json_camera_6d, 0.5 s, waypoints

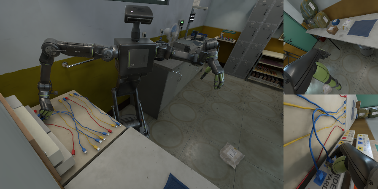R -679 162 874, -47 88 -5, 87 45 -22, 1, tips 20 38 123, 16 61 125, 6 46 63, -11 43 55, -22 42 50. L 414 -75 792, -9 80 59, -39 -58 72, 96, tips 15 12 123, 21 -106 124, 4 -106 125, -13 -107 122, -28 -104 102. Base. Camera 763, 9 -80 -59
{"right": {"position": [-0.679, 0.162, 0.874], "rotation": [0.169, 0.148, 0.974, 0.866, 0.449, -0.219], "gripper": 0.001, "thumb": [0.020, 0.038, 0.123], "index": [0.016, 0.061, 0.125], "middle": [0.006, 0.046, 0.063], "ring": [-0.011, 0.043, 0.055], "little": [-0.022, 0.042, 0.050]}, "left": {"position": [0.414, -0.075, 0.792], "rotation": [-0.917, 0.163, -0.365, -0.389, -0.576, 0.719], "gripper": 0.096, "thumb": [0.015, 0.012, 0.123], "index": [0.021, -0.106, 0.124], "middle": [0.004, -0.106, 0.125], "ring": [-0.013, -0.107, 0.122], "little": [-0.028, -0.104, 0.102]}, "base": [0.000, 0.000, 0.000]}

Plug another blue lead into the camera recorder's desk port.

{"right": {"position": [-0.681, 0.163, 0.873], "rotation": [0.351, 0.255, 0.901, 0.806, 0.408, -0.429], "gripper": 0.000, "thumb": [0.020, 0.066, 0.108], "index": [0.023, 0.028, 0.108], "middle": [0.006, 0.046, 0.063], "ring": [-0.010, 0.043, 0.056], "little": [-0.021, 0.042, 0.051]}, "left": {"position": [0.412, -0.074, 0.790], "rotation": [-0.917, 0.164, -0.364, -0.389, -0.577, 0.719], "gripper": 0.096, "thumb": [0.015, 0.012, 0.123], "index": [0.021, -0.106, 0.124], "middle": [0.004, -0.106, 0.125], "ring": [-0.013, -0.107, 0.122], "little": [-0.028, -0.104, 0.102]}, "base": [0.000, 0.000, 0.000]}
